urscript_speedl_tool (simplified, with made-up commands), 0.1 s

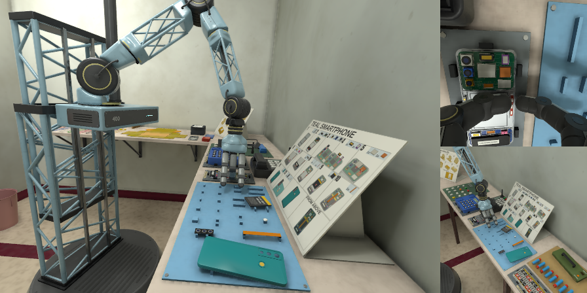R 66 303 775, -1 99 -11, -6 -11 -99, 4, tips 0 -15 158, 30 125 157, 0 13 160, -30 124 157. Camera 314, 1 22 97, 100 -6 0

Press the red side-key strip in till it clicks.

speedl(in_tool([-0.011, 0.016, -0.022, 0.00, 0.00, 0.00]), a=5)
rq_move(248)
set_thumb([0.000, 0.000, 0.000])
set_index([0.000, 0.000, 0.000])
set_middle([0.000, 0.000, 0.000])
set_ring([0.000, 0.000, 0.000])
